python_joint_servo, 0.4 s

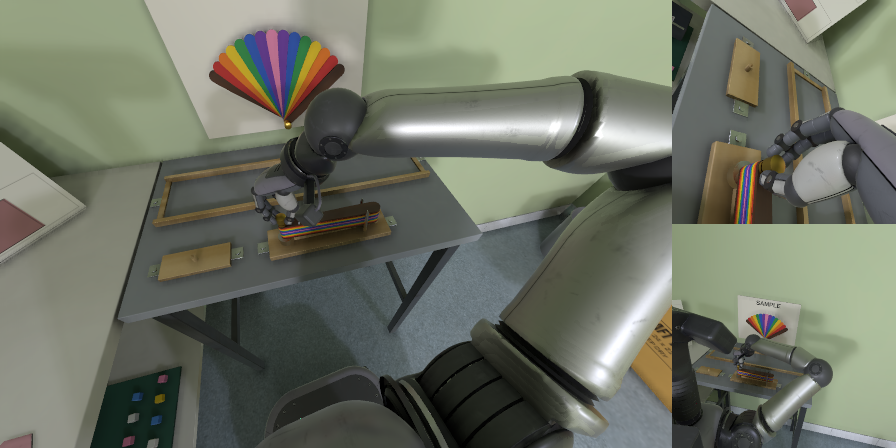R joints 153 48 54 125 -58 -48 14, 391 -29 78, -1 -1 -100, 64 77 -1, 11, tips 12 29 104, 20 52 105, 5 52 104, -8 35 48. Torso joints 525. Base. Camera 121 -28 390, 58 -21 -79, -34 -94 0
arm.servo_j([2.675, 0.838, 0.934, 2.174, -1.016, -0.832, 0.247])
arm.gripper.move(0.011)
arm.move_thumb(0.012, 0.029, 0.104)
arm.move_index(0.020, 0.052, 0.105)
arm.move_middle(0.005, 0.052, 0.104)
arm.move_ring(-0.008, 0.035, 0.048)
torso.move(0.525)
base.move(0.000, 0.000, 0.000)

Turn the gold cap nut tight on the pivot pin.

arm.servo_j([2.824, 0.526, 0.943, 2.224, -1.291, -1.128, 1.557])
arm.gripper.move(0.000)
arm.move_thumb(0.014, 0.038, 0.100)
arm.move_index(0.019, 0.047, 0.103)
arm.move_middle(0.005, 0.048, 0.103)
torso.move(0.524)
